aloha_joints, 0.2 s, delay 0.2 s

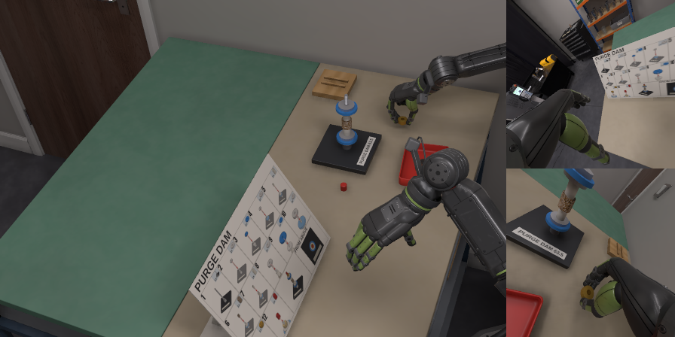R joints 85 131 -95 123 61 -52 47, 218 -596 46, 0 0 -100, 72 -69 1, 19, tips 15 25 125, 24 59 126, 7 60 126, -10 40 59, -21 39 54. L joints 114 21 -70 81 -105 103 -124, 524 75 364, 0 0 -100, -100 0 0, 96, tips 15 12 123, 21 -106 124, 4 -106 125, -13 -107 122, -28 -104 102. Torso joints 397. Base. Camera 838 887 1459, -8 -71 -70, -97 21 -10
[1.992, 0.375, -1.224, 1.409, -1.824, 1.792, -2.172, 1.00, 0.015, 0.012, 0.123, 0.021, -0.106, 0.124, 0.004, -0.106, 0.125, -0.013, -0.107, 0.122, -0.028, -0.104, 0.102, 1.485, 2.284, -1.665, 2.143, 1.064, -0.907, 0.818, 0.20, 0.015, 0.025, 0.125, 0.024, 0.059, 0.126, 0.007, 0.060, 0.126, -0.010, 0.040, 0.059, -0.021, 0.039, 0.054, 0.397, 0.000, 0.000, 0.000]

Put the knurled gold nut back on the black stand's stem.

[1.990, 0.376, -1.224, 1.413, -1.825, 1.790, -2.170, 1.00, 0.015, 0.012, 0.123, 0.021, -0.106, 0.124, 0.004, -0.106, 0.125, -0.013, -0.107, 0.122, -0.028, -0.104, 0.102, 1.466, 2.205, -1.469, 2.023, 1.383, -0.953, 0.418, 0.05, 0.015, 0.036, 0.123, 0.023, 0.055, 0.124, 0.006, 0.054, 0.124, -0.010, 0.040, 0.058, -0.021, 0.040, 0.053, 0.399, 0.000, 0.000, 0.000]
